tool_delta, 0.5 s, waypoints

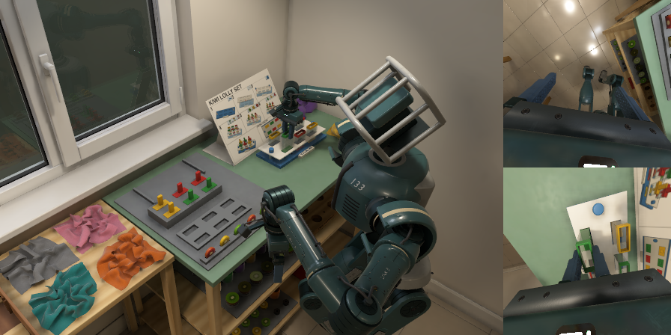R 159 1010 1580, 0 100 0, -73 0 68, 21. L 66 886 778, 0 100 0, -7 0 100, 110. Base. Camera 1136, 0 60 80, 100 0 0

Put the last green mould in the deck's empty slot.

R500500538500500500479 L500500500 B500500500
